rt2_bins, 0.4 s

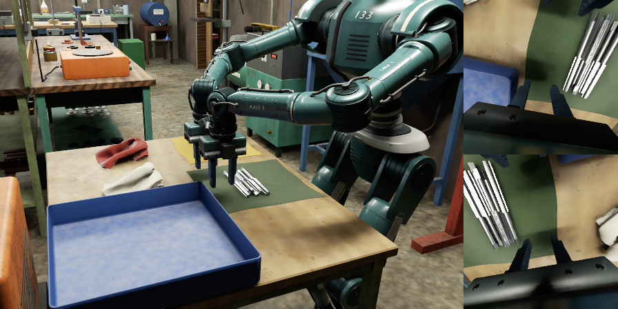R 498 -78 53, -1 -1 -100, 100 1 -1, 40. L 503 54 56, 0 0 -100, -100 1 0, 40. Base. Camera 873 958 518, -37 -85 -37, -92 40 2

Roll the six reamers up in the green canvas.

0 132 131 112 128 128 128 163 132 130 112 128 128 128 162 128 128 128
